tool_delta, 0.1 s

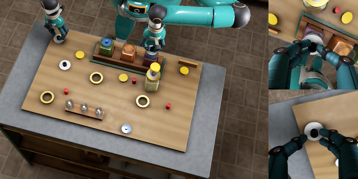R -284 1420 976, 0 100 0, 92 0 -39, 24, tips 0 -21 146, 12 20 147, -12 20 146. L 151 1307 842, 1 100 0, -100 1 -10, 11, tips 0 15 145, 12 -12 146, -12 -13 147. Base. Camera 1479, 5 90 44, 100 -6 0

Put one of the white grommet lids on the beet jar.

R501500512500500500501t500500500i500501500m500500500 L500500507500500500489t500497498i500502499m500504499 B500500500
